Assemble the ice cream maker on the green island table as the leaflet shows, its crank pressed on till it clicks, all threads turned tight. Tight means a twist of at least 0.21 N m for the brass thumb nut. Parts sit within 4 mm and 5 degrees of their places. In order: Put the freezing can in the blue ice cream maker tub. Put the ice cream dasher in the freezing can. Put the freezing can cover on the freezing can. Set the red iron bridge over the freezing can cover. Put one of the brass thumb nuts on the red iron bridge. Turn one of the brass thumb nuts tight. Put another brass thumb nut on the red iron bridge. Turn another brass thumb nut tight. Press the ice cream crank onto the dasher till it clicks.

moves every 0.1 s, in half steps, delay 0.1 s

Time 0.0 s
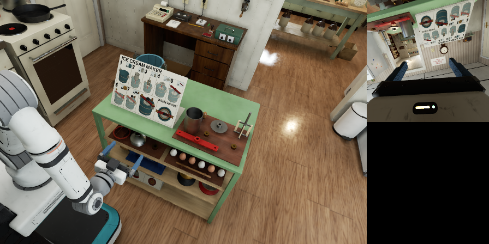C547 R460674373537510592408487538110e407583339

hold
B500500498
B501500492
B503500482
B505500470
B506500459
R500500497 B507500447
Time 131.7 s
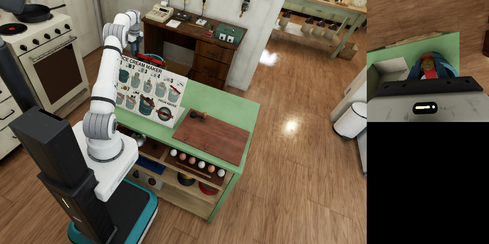C547 R440689576501600501535499594038e433617484

R500500500502390499500
R500500500502390499500
R502498499500398500462
R500498500500428500500
R500500500500460500500
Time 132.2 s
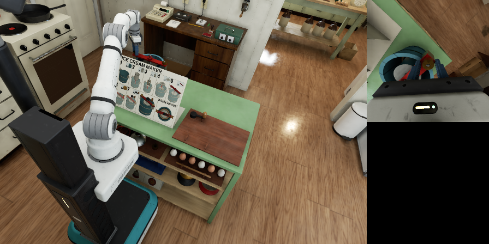C547 R440689576501600501450500587038e433616484

hold
hold
hold
R500500500500508500500
R500500500500546500500
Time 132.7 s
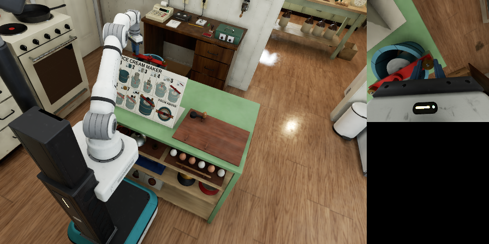C547 R440689576501600501436500577028e433617484

R500500500500588500500
R500500500500610500500
R499500498500614500500
R499500498500616500500
R499500498501616502500
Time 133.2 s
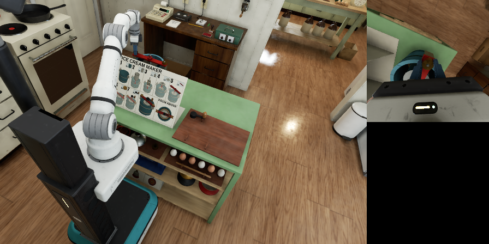C547 R440689576501600501503499600028e433617484

R499500498501614502500
R499500498501614502500
R499500498500616500500
R499500498500616500500
R499500498501616502500
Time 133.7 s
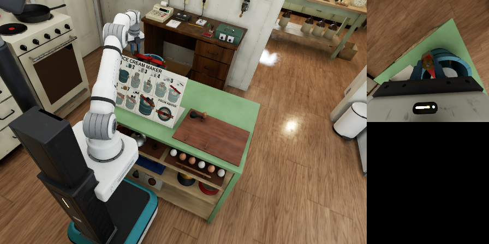C547 R440689576501600501592499538028e433617484

R499500498501614502500
R499500498501614502500
R499500498498616501500
R499500498500616503500
R499500498501616502500
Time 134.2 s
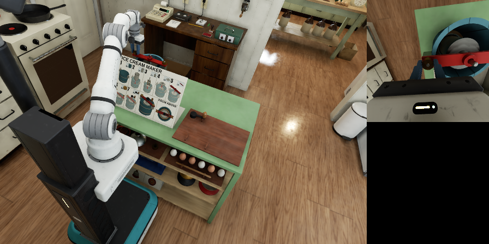C547 R440689576501600501580500439028e433617484

R499500498501616502500
R499500498501614502500
R499500498501614502500
R499500498501616502500
R499500498501616502500
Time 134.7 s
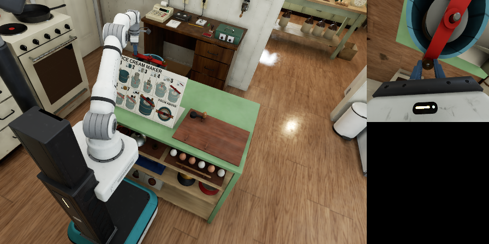C547 R440689576501600501488501401028e433617484

R500500500501616502500
R500500500501614502500
R500500500503610500500
R500500500503592500500
R500498500500568500510
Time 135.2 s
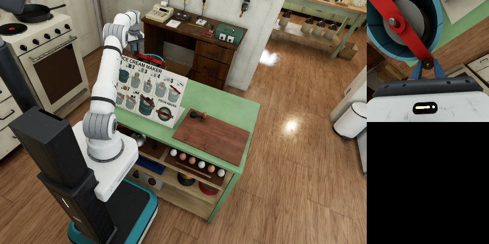C547 R440689576501600501410501457028e433617484

R500498500500540500500
R500498500502520499500
hold
R499500498
hold
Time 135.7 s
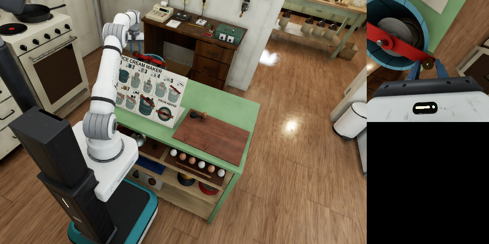C547 R440689576501600502402502483038e433616484

hold
hold
hold
R500500500500454500500
R500500500500408500500
R500500500499388498500
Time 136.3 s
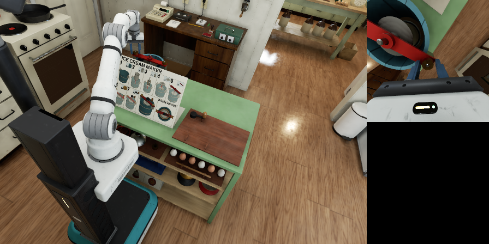C547 R440689576501600502404502471038e433616484

R500498500499388498500
R500498500500386500500
R500500500500386500500
R502500499500386500500
R499500498499386498500
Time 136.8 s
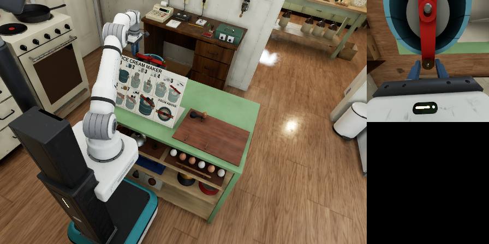C547 R440689576501600502475502403038e433616484

R500498500499386498500
R500498500499386498500
R500500500500386500500
R500500500500386500500
R499498498500386500500
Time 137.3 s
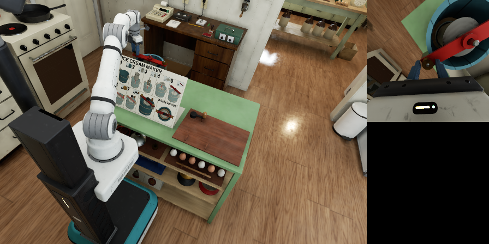C547 R440689576501600501570500429038e433616484

R499500498499386498500
R500500500499386498500
R500500500499386498500
R500498500500386500500
R500498500500386500500
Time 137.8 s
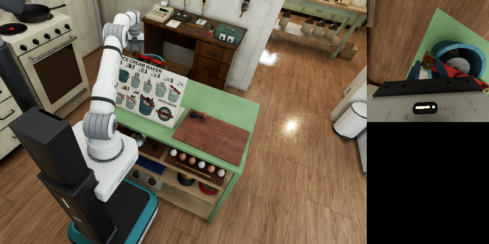C547 R440689576501600501594499533038e433617484

R500500500500388500500
R500500500500394500462
R500500497500424500500
R502498499500460500500
R500500500502484499500
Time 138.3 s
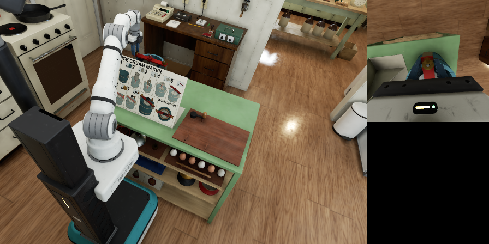C547 R440689576500600501540499592031e433617484

hold
R500500500500500500500
R499500498500508500500
R499500498500546500500
R499500498500586500500
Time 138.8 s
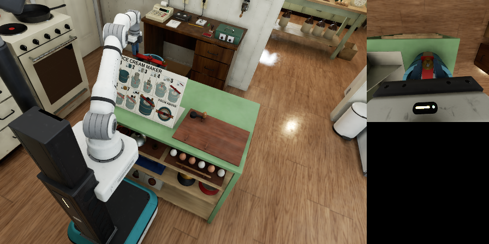C547 R440689576501600501538499592028e433617484

R500500500500608500500
R500500500500612500500
R500500500500612500500
R500500500501612502500
R500500500501612502500
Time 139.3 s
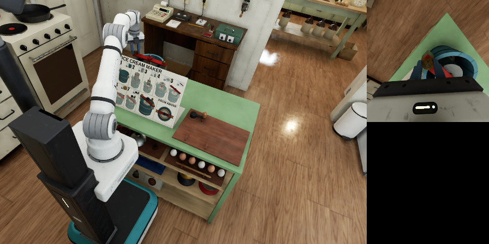C547 R440689576501600501595499531028e433617484

R500500500501612502500
R500500500501610502500
R500500500501610502500
R500500500501612502500
R500500500501612502500
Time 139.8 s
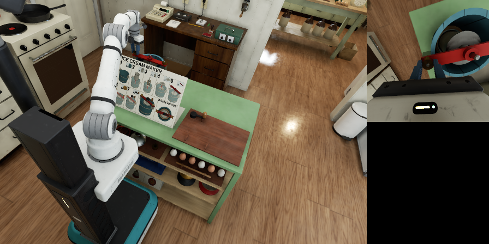C547 R440689576501600501577500436028e433617484

R500500500501612502500
R500500500501612502500
R500500500503612500500
R502500499503604500500
R502500499503566500500
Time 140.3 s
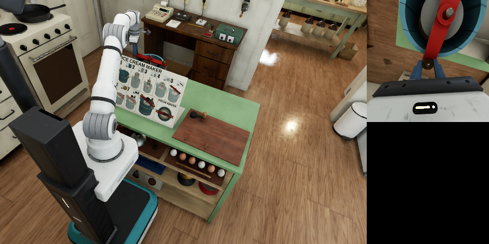C547 R440689576501600501487501401028e433617484

R502498499502528499500
hold
R502498499500502500500
hold
hold
R502498499500516500500
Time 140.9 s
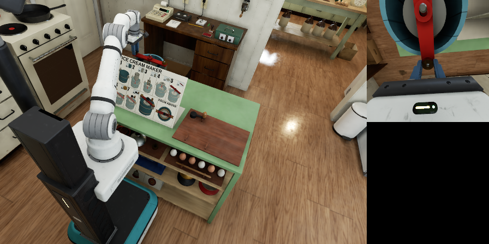C547 R440689576501600501459501409028e433617484

R502498499500530500500
R502498499500526500500
hold
hold
R498498501502502499521
